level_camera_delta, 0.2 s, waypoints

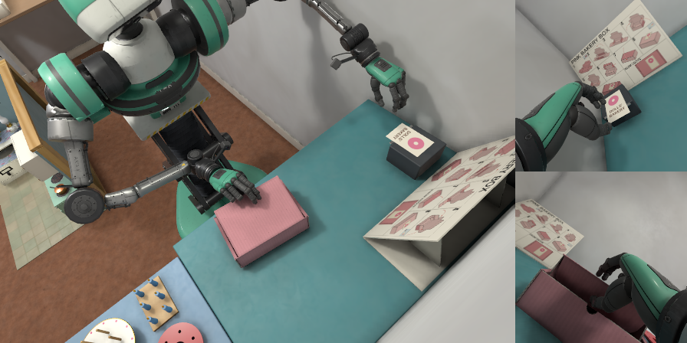R -152 786 443, 62 57 -55, 43 -82 -37, 40, tips 15 17 125, 24 72 125, 6 72 125, -10 41 68, -21 39 59. L 270 733 695, 21 94 -27, -58 34 74, 38, tips 15 -20 124, 24 -73 125, 6 -73 125, -10 -40 66, -21 -39 59. Camera 1633, -14 82 56, 98 17 0

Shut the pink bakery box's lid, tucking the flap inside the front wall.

R500509502497500496485t501506500i500500500m500500500r500499499l500500500 L500500500500500500501t500500500r500500500l500500500
